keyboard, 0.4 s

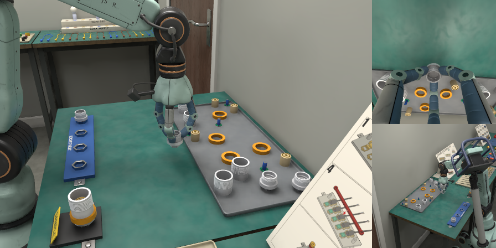R -29 364 650, 0 100 0, 16 0 99, 25, tips 0 -21 146, 17 9 146, -19 11 146. Base. Camera 444, 0 46 89, 100 0 0

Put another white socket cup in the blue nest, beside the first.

> a83 r6 w36 q4 x15
